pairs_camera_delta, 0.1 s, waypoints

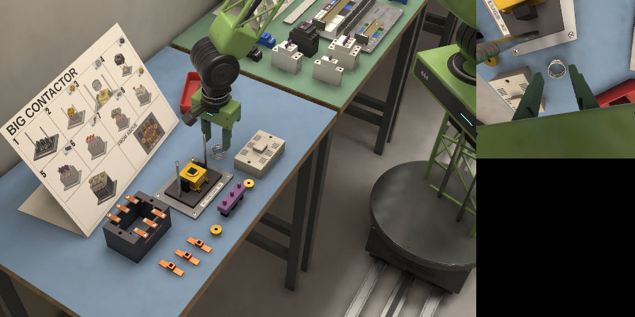R -52 -37 1410, -1 70 71, -84 -39 37, 46. Base. Camera 1024, 1 -70 -71

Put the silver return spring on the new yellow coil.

position x=+3 y=+4 z=+11 rotation rx=+0.1 ry=+0.0 rz=-0.2 | base forward=+0 left=+0 turn_left=+0.0
